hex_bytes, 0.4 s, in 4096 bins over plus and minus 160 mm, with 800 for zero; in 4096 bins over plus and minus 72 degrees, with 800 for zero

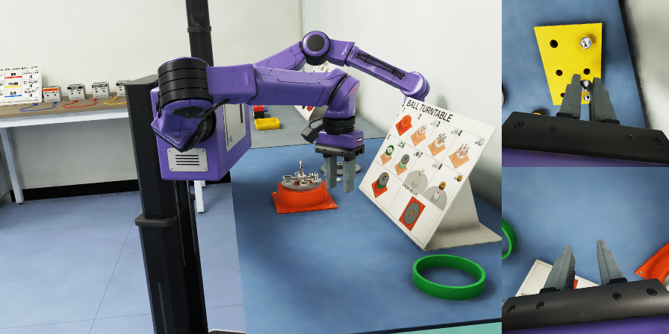R 171 374 1032, 0 100 0, -74 0 67, 34. L 496 461 1552, 0 100 0, 87 0 -49, 16. Base. Camera 1385, -2 30 96, 100 7 0

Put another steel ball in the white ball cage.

800800800800800800A2F52152B5E87F680694FFFF800800800
